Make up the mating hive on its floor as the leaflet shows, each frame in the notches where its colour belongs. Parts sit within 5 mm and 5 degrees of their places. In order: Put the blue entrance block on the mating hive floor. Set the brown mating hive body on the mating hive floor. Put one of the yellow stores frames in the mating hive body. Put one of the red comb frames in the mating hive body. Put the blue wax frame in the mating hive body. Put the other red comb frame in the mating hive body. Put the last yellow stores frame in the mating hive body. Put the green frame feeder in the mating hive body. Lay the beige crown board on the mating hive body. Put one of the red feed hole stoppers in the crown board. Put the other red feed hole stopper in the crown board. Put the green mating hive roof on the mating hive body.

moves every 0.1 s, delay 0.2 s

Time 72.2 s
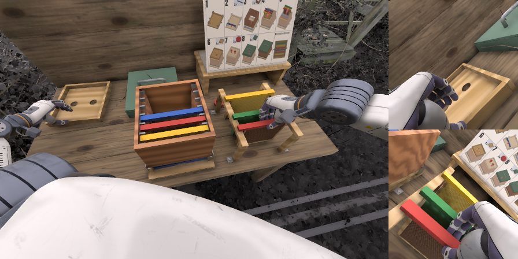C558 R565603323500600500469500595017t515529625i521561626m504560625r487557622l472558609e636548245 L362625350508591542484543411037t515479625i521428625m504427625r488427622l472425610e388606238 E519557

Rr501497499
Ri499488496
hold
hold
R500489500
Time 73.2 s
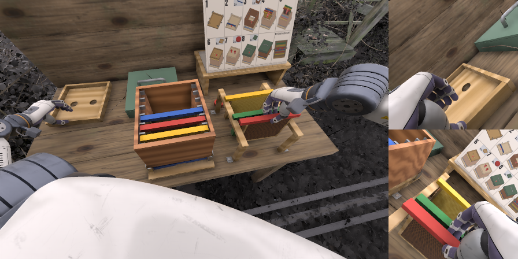C558 R565589323500600500469500595015t516531624i521561626m505560625r487557622l473557609e635543244 L362625349507591542484542411037t515479625i521428625m504427625r488427622l472425610e388606237 E519557

R498439501e495471503
R494440501e493472507
R482446502e487472516
R468455504
R454470507t500520494
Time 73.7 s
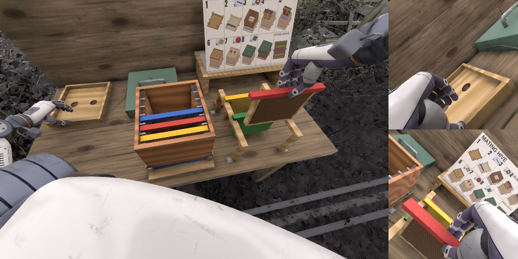C558 R562561323500600500469500595015t516531624i520561626m505560625r487557622l473557609e632530247 L362625350507591542484543411037t515479625i521428625m504427625r488427622l472425610e388607238 E519557

R445483508
R440495508
R440501508
R440504508e460483537
R440504508e457484535
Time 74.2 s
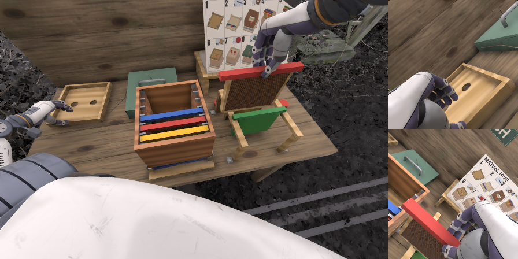C558 R537553327501600500469500595015t515531625i520561626m505560625r487557622l473557609e617519266 L362625349507591542484542411037t515479625i521428625m504427625r488427622l472425610e388607237 E519557

R440504508e454486533
R440503508e452488530
R440503508
R441503507
R441504507500501501500
